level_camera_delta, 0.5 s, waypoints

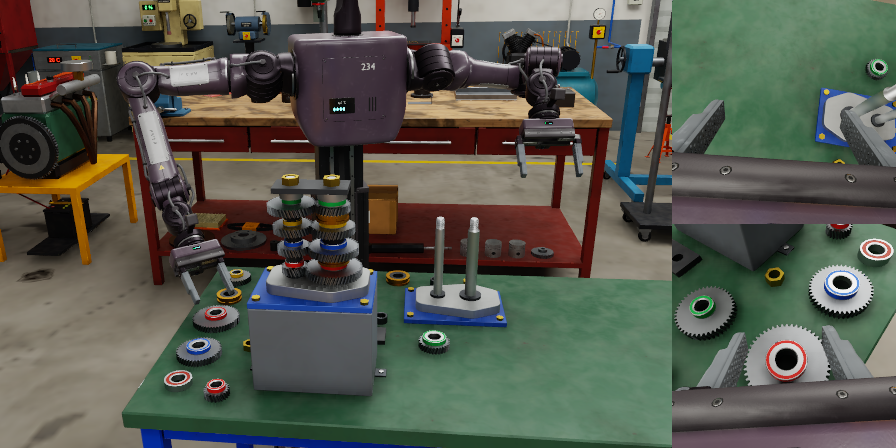R -283 648 1279, 45 59 -67, -83 -1 -56, 70. L 466 419 1386, -2 74 -67, -100 0 3, 110. Base. Camera 719, -1 36 93, 100 2 0

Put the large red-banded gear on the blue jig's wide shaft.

R500538502500500500460 L500500500 B500500500
